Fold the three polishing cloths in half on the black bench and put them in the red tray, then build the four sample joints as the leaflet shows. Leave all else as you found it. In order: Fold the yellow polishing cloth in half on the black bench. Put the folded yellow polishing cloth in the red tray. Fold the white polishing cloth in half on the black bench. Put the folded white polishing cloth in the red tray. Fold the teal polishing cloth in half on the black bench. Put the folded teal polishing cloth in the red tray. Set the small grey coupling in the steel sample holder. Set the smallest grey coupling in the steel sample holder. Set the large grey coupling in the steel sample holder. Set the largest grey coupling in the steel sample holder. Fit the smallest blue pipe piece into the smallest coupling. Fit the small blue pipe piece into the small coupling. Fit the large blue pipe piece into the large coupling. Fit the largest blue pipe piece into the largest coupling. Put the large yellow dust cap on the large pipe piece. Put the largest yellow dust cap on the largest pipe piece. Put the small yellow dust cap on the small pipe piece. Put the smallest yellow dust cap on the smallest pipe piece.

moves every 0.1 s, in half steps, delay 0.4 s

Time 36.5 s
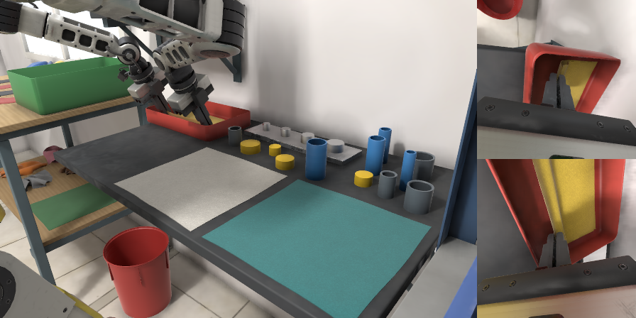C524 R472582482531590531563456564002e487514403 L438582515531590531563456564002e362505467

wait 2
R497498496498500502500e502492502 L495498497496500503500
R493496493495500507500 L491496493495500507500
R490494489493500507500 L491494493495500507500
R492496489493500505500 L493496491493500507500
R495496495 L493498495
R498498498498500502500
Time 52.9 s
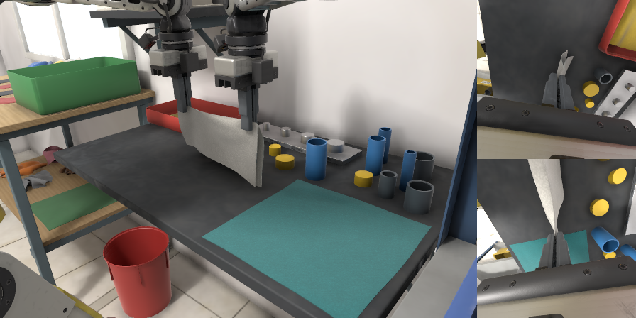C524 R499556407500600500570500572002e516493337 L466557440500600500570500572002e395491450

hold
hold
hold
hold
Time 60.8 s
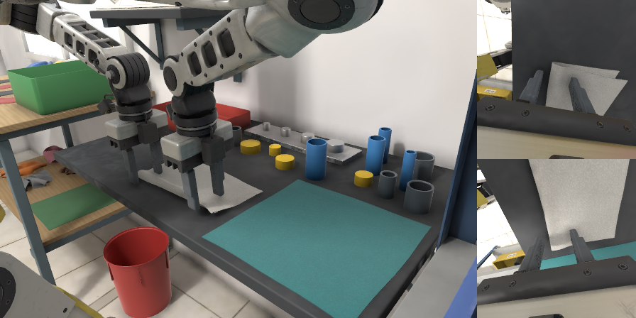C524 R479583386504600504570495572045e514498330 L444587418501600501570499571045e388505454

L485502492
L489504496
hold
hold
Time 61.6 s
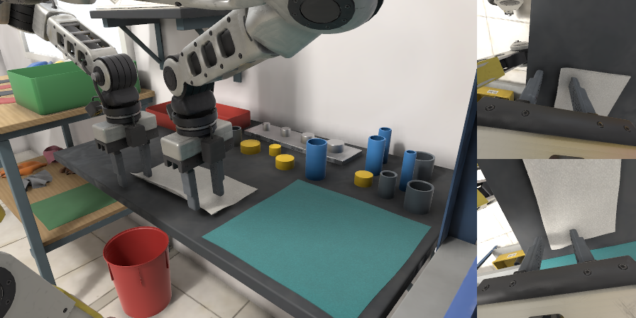C524 R479583386504600504570495572045e514498330 L440587415501600501570499571045e386504455

L502490502
L503490504504500497500
L503492506504500497500
L505492503504500497500
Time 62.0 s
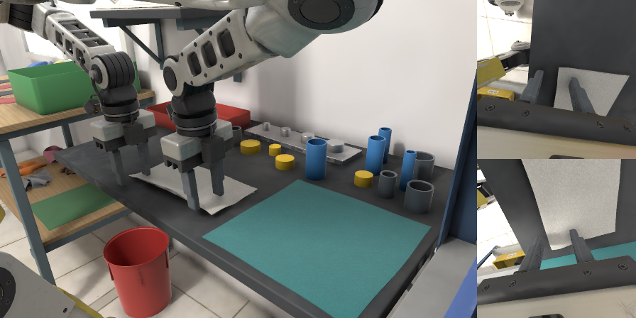C524 R479583386504600504570495572045e514498330 L439586415501600501570498571042e386503456

hold
L502498500500500500497
L500500500
hold
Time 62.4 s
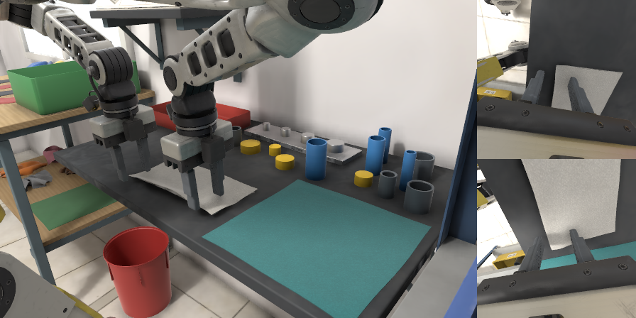C524 R479583386504600504570495572045e514498330 L440584416503600503570495571042e386502456

hold
hold
R495504497500500500497 L502504498
R491508491 L502508498
R488510490500500500497 L503510495
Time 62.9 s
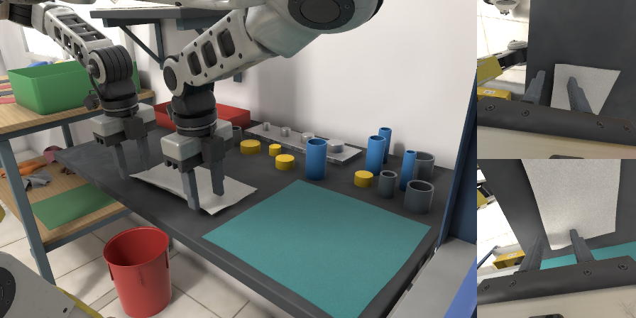C524 R479583386504600504570495572045e514498330 L440583416503600504570495571039e386502456

R491508491 L503508495
R495510495 L502508498
R497512496 L500510500
R500512498 L500512500
R502510500500500500497 L500510500500500500497
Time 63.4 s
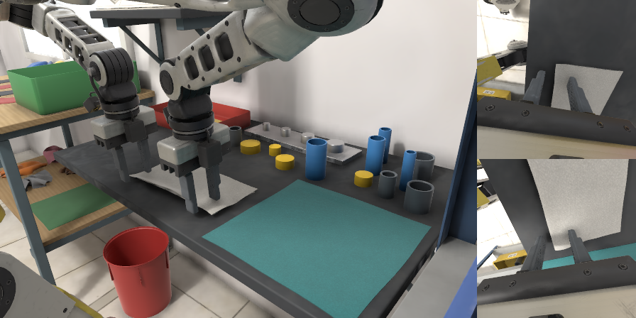C524 R478585385504600504570495572040e514499330 L441585415503600504570495571039e387503455

R503506504 L502506502
R505502505500500500497 L505502503
R507502507 L507502507
R507502507 L507502507
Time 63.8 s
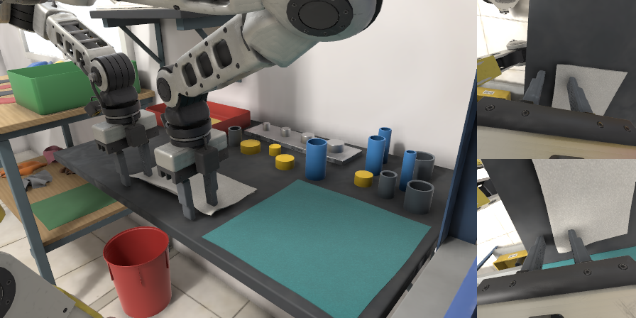C524 R477587384503600504570495572040e514500330 L441587415503600504570495571039e387504455

hold
L502502502500500500497
L500502502
hold
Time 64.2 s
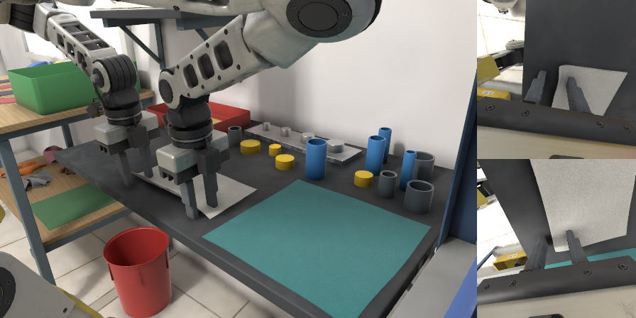C524 R477587384503600504570495572034e514500331 L442587416503600504570495571036e387504454

R502502502
hold
hold
R505502503500500500495 L500502502500500500496
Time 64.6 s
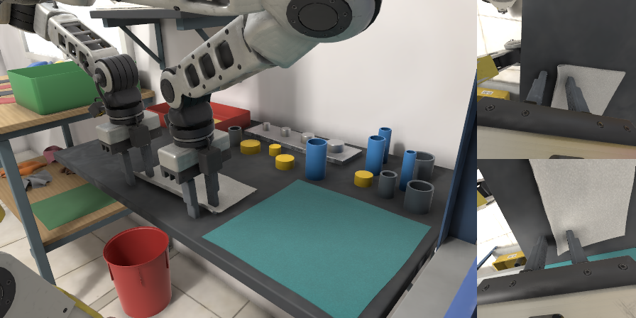C524 R478587385503600504570495572034e514500331 L442587416503600504570495571033e388504454

R505502505500500500490 L503502504500500500490
R505502503 L503502506
R505502503500500500495 L503502504500500500495
R505502505 L505504505
R505502505500500500493 L505504505500500500494
R505504505 L505502505
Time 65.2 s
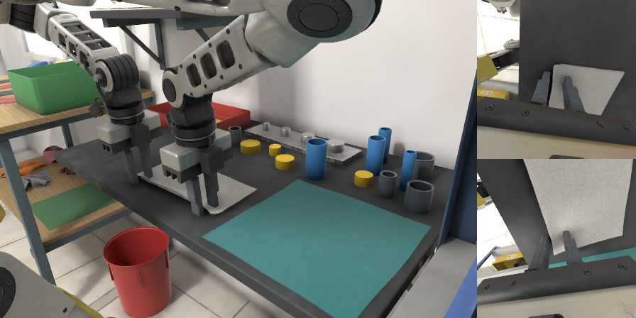C524 R478587385504600504570495572023e514500331 L443587417504600504570495571023e388504454

R505504505500500500494 L505504503498500500494
R507504507500500500494 L507504507500500500494
R509504509 L507504509
R509502509 L507504507500500500500
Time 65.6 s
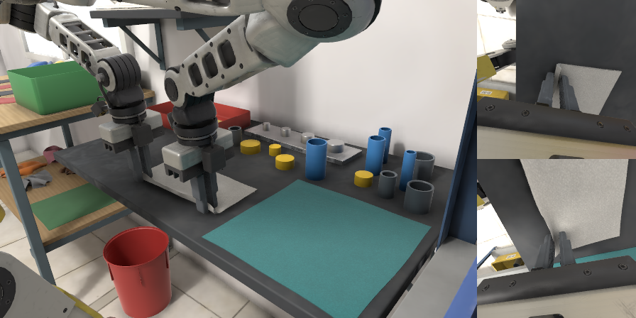C524 R479587386504600504570495572011e514500331 L443587417504600504570494571012e388504454

hold
L503502504
hold
hold
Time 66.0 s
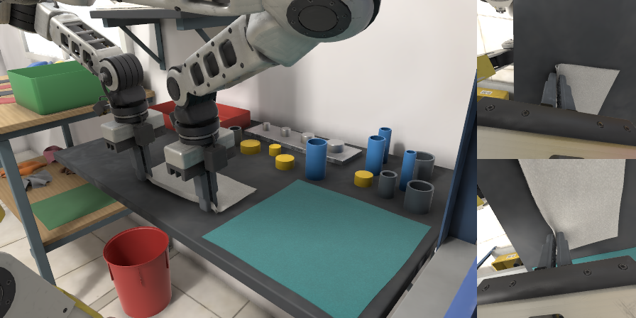C524 R480587387504600503570495571004e514500332 L444587418503600504570495571004e388504454

hold
R507490507 L507490509502500498500
R510478511502500498500 L515478516
R510470511504500497500 L517470518502500498500
R510470511504500497500 L515470518
R512470510 L515470516502500498500
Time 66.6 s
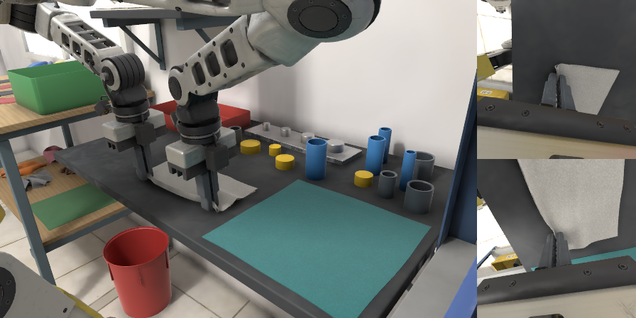C524 R480587387504600503570495571003e514500332 L444587418503600504570495571004e388504454

R512468512502500498500 L517468518504500497500
R517458518505500495500 L522458523505500495500
R522448525507500493500 L524448527507500493500
R525444528507500493500 L525444528507500493495
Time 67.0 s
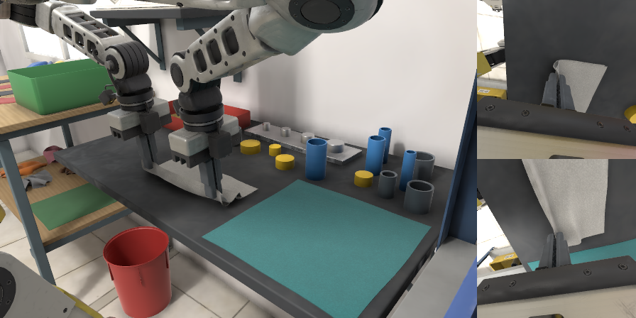C524 R482582390505600506570492571003e514498330 L448582422505600505570493571002e388501455

R525444530507500493500 L525442528507500493500
R527444528507500493500 L525442528509500493500e500460502
R523446529509500493500e500490500 L521446531509500493500e498460502
R506458536509500491500e507498519 L506460536509500491500
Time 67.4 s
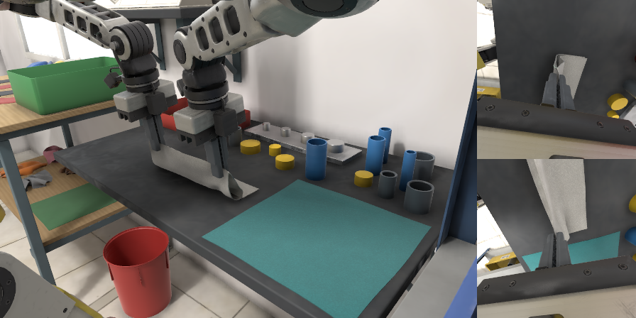C524 R486572393508599509569488571003e514496328 L452573427508599509569488571002e388496456

R488474540509500491500e510504541 L488474540509500491500
R479480546509500491500 L479480544509500491500
R477482544509500491500 L479482544509500493500
R477482544509500491500 L479480544509500493500
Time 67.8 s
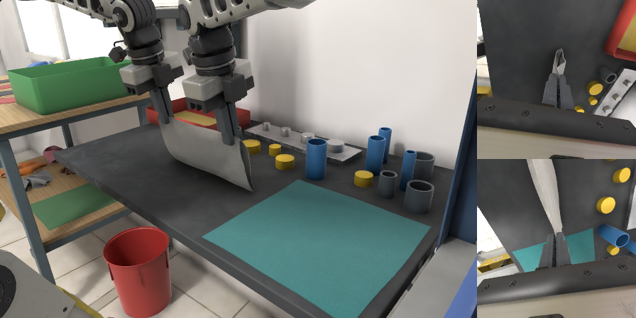C524 R491560400514598515569480570003e514493328 L457560433514598514569480570002e387487457

R477482544511500492500 L477482544509500491500
R470488551513500490500 L467490550511500490500
R461494559512500488500 L461496559512500488500
R457498561512500486500 L457498563512500488500
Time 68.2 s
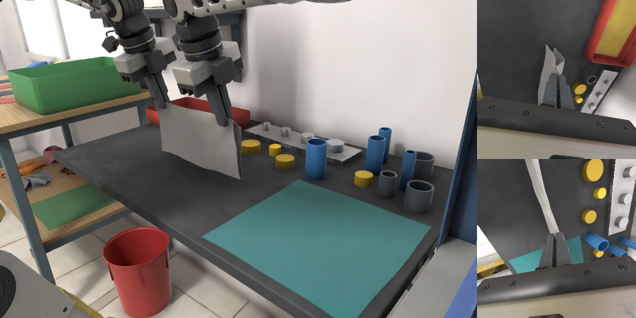C524 R488555409520596521567471569003e516494338 L453555442520596521567471568002e380483461

R457498563514500488500 L457498561512500488500
R457498561514500488500e478516593 L457498561514500488500
R457498561512500486500e472514593 L459498561514500486500
R457498563512500486500e467514588 L457498561514500486500
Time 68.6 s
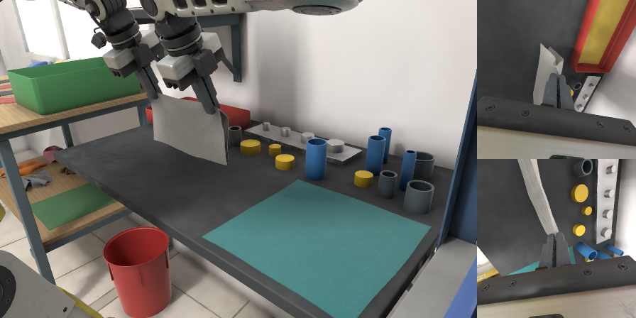C524 R481552420527592528564460566003e517498353 L447553453528592528564460566002e369480466

R457498561514500488500 L457498561514498488500
R457496559514500488500 L457498561512500488500
R459498559514500488500 L459498561512500488500
R467498558512500488500 L467498560512500488500
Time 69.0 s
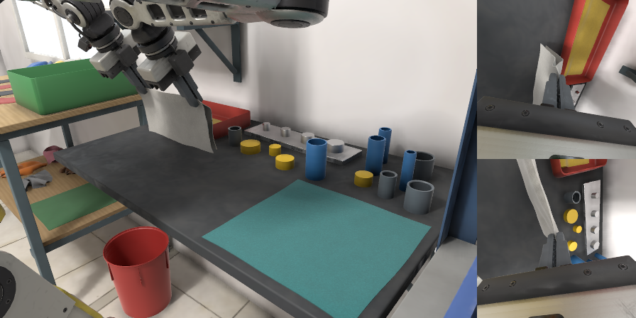C524 R472552433536585537560448561003e512502373 L437552466536585537560448561002e354480470

R478498556510498488500 L478498556512500488500
R484498555512498488500 L482498555512500488500e463508496
R484498553513500490500e467498538 L482498553513500490500
R482496553511500490500 L484496555511500490500
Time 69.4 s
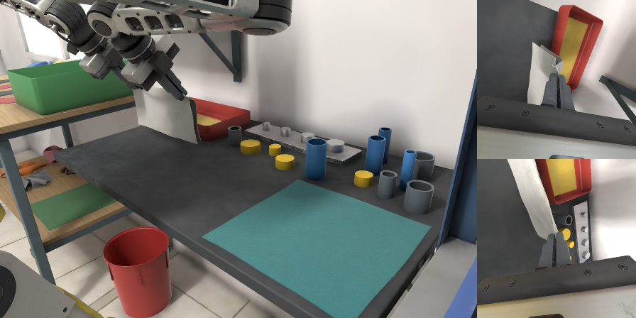C524 R461551448545576546554435554003e500506393 L427551481545577546554436555002e336483471

R484496551511500490500 L486498551511500490500
R491500532507500493500 L489500532507498493500
hold
hold
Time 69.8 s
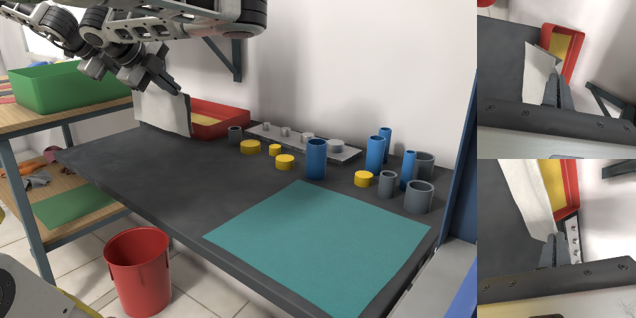C524 R458551460551568552548427549003e493506401 L423551493551568552548427549002e329484470

hold
hold
hold
L502498500
